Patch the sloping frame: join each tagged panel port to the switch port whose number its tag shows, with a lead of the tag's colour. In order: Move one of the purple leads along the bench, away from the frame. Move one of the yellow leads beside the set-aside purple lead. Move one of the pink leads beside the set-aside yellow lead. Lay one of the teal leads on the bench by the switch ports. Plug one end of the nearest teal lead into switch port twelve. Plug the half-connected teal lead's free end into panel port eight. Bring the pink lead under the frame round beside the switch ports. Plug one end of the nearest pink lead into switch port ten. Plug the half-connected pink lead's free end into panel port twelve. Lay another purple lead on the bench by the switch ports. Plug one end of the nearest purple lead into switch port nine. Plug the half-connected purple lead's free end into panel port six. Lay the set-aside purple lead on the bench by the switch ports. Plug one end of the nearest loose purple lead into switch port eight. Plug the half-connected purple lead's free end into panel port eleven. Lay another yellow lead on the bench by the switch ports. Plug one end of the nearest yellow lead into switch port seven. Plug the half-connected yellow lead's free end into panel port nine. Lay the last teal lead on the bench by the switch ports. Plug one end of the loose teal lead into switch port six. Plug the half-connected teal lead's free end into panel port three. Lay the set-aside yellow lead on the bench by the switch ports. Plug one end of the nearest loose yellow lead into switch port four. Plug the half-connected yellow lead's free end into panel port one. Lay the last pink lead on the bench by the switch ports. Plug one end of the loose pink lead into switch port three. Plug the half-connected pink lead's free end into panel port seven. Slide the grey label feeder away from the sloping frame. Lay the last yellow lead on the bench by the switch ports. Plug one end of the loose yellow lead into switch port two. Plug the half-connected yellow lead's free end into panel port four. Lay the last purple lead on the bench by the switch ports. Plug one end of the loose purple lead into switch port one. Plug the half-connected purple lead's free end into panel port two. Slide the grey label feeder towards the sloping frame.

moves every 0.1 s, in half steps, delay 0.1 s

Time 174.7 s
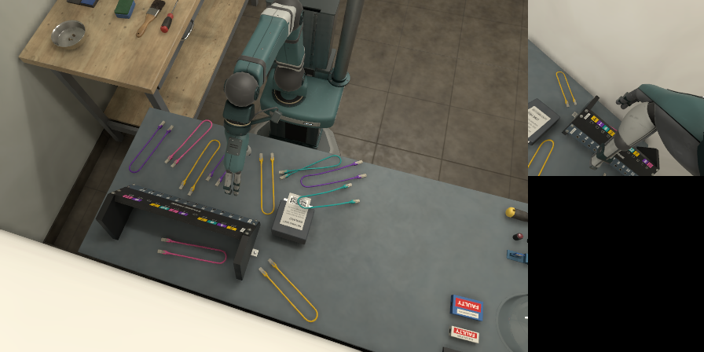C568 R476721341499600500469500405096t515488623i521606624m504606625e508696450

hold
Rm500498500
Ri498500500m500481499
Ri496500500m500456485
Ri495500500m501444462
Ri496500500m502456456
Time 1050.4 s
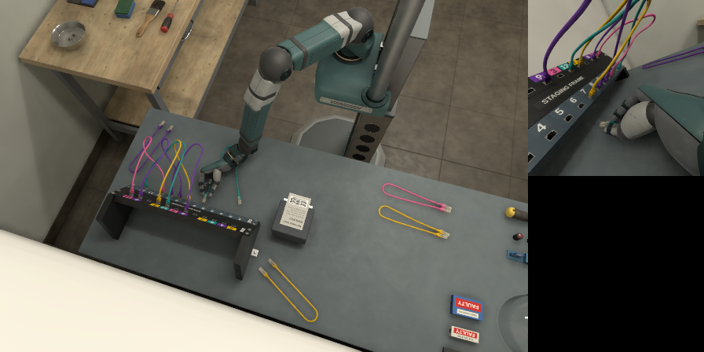C568 R434810358478535409403500523000t516535625i516558626m506544570e500714421

Rt500516495i502485495m500500497
Rt500518494i503483494m500500497
Rt500519493i503482493m500500497
Rm500500497
Rt500518494i503483494m500500497
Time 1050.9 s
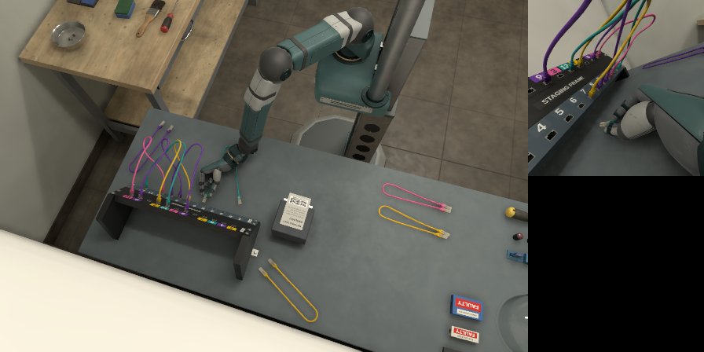C568 R434810358478535409403500523000t516536625i516558626m507544566e500714421

Rt500519493i503482493m500500497
Rm500501498
R500500500
R501494502t501519493
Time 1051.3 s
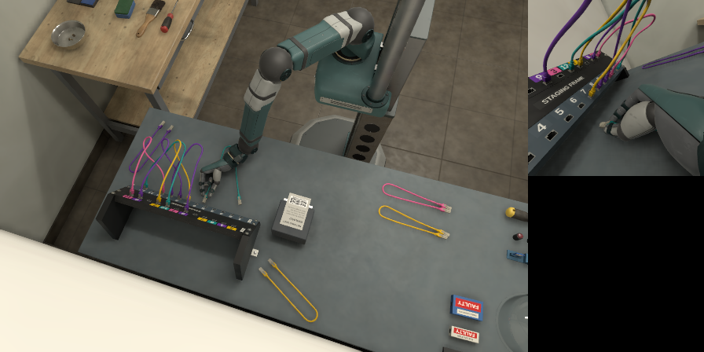C568 R434810358478535409403500523001t516536625i516558626m507545563e500714421

R503486505t501517494i503484494
R505474511502500499500t500512496i502488496m500500499
R505466515505500497500t500510497i502490497
R505466515506500495500m500499500
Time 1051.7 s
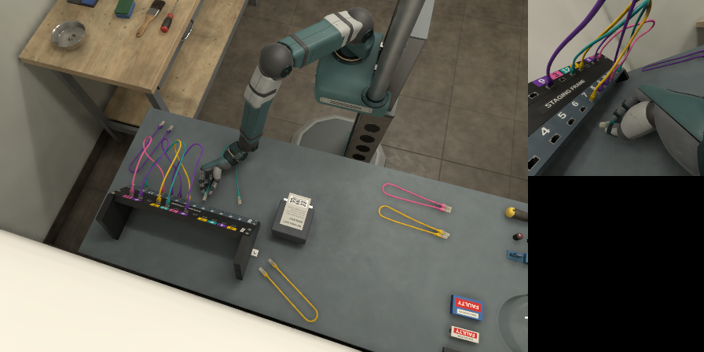C568 R434807359478536409403500523001t515536625i516558626m507545563e500711422

R505470511506500495500
R503482505505500497500
hold
hold
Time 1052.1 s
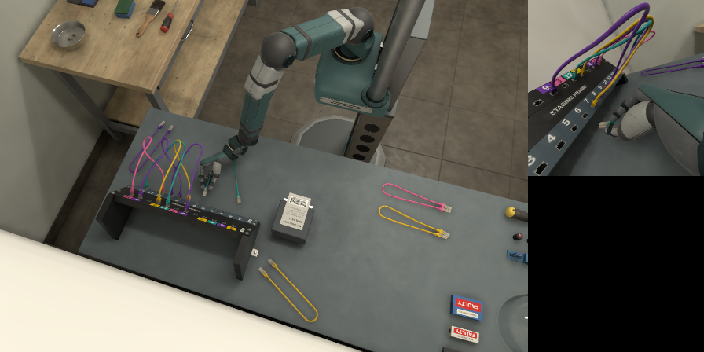C568 R435802361479540411403501523001t515536625i516559626m507545563e502703424

hold
R498500501 B499500500
R495500503 B497500500
R493500503 B495500500
R493498503 B495500500
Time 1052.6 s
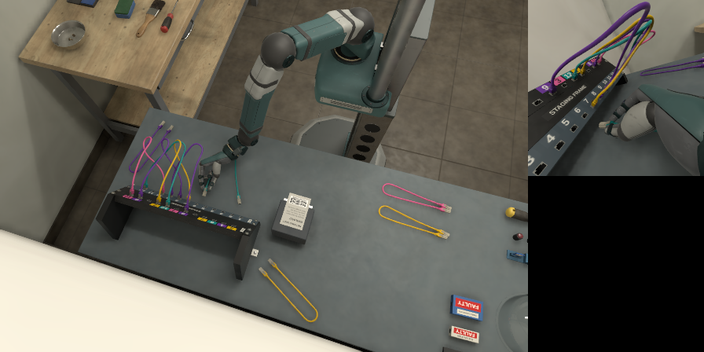C568 R435802362479540411403501524001t515536625i516559626m507544563e502703424

R496498502500500500500
hold
hold
R487500506500502500500
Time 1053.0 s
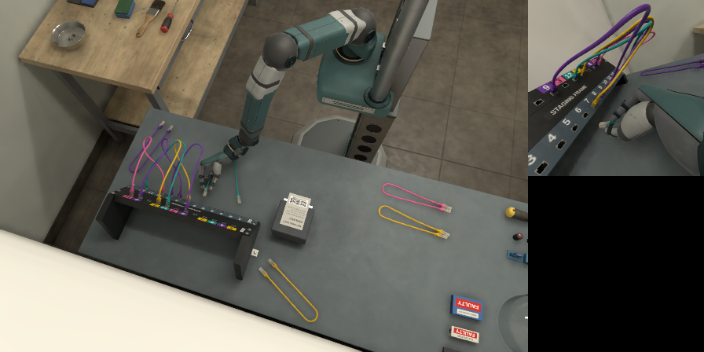C568 R435802361479541411403501524001t515536625i516559626m507544563e503703424

R475500512500504500500
R462502518500506500500t502510497m500500501
R457504522499508498500
R463502520
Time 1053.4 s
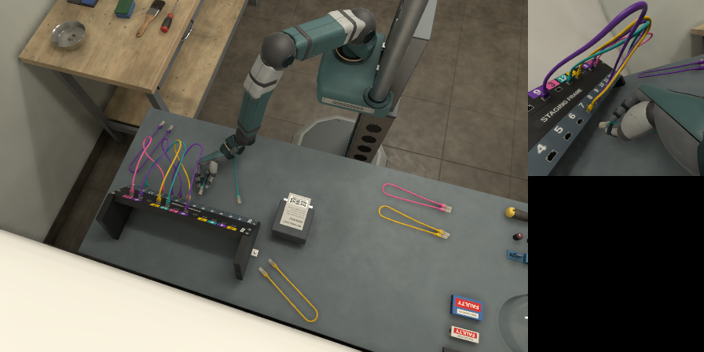C568 R430802363476541412404501526001t515536625i516559626m507544563e502704425

R470502516500504500500
R482500509
R494500505500502500500
hold
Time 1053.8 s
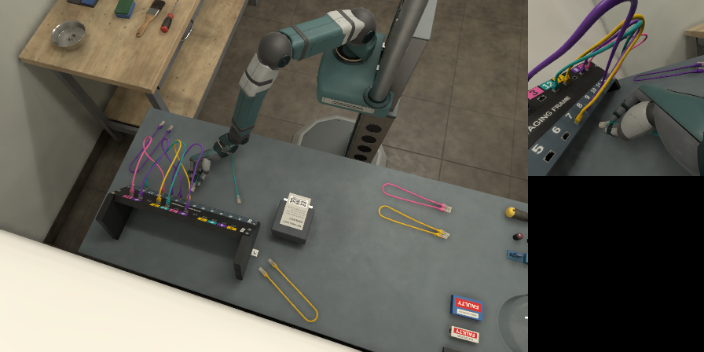C568 R424803366473540412405502530001t516536625i516559626m507544564e500706427

hold
B499500500
B490500500
B475500501
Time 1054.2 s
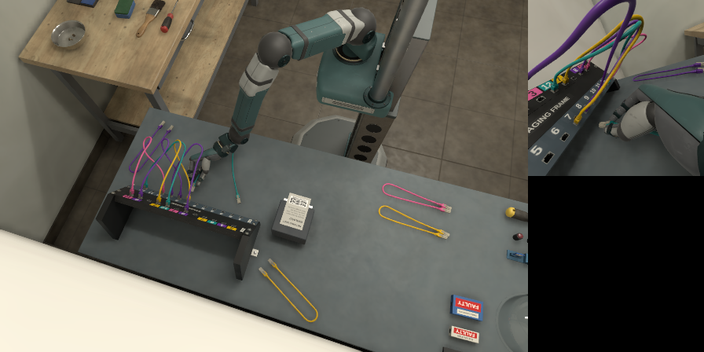C568 R424803366473540412405502530001t516536625i516559626m507544564e500706427

B460500502
B454500502
B458500502
B471500501
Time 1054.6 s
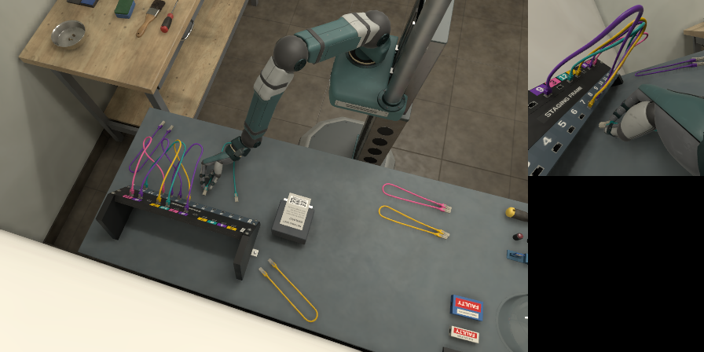C568 R435803362474540412405502530001t516536625i516559626m507544564e513706423

hold
hold
hold
hold
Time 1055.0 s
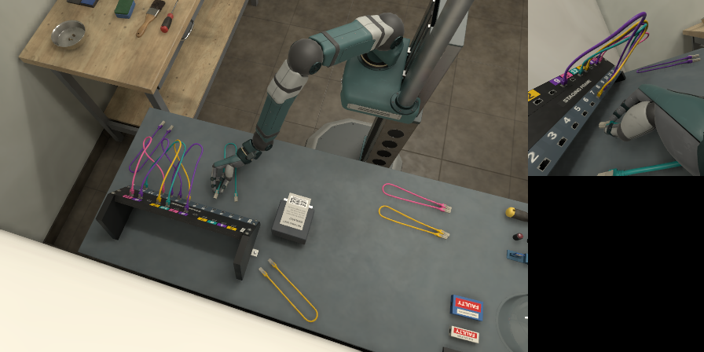C568 R445803359474540412404502530001t516536625i516559626m507544564e520706420

hold
hold
hold
hold
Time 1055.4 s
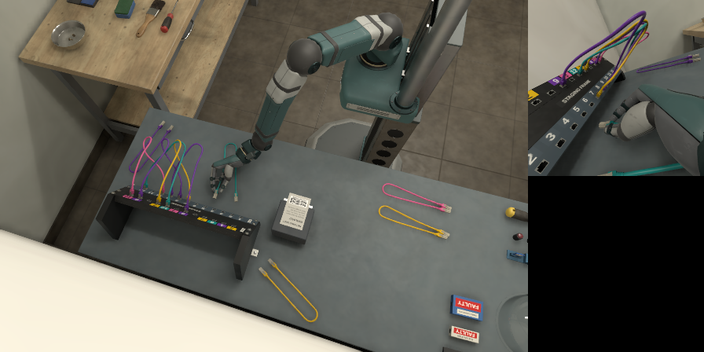C568 R445803359474540412404502529001t516536625i516559626m507544564e520706420

R487498506500502500500
R470500512500504500500
R453500518500506500500
R443500520500508500500
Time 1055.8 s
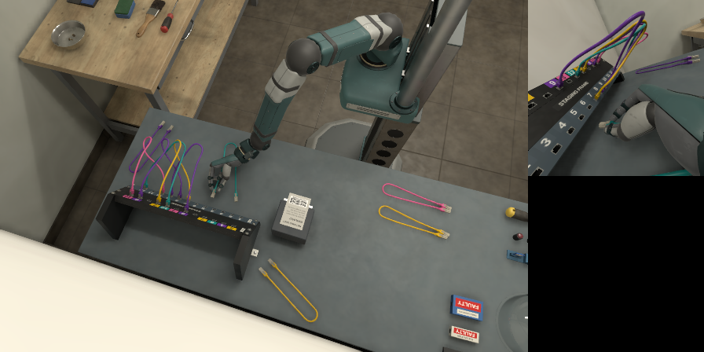C568 R443803360473540413405502530001t516536625i516559626m507544564e519706421

R436498524500508500500
R439498525500508500500
R449500519500506500500
R463498515501504502500
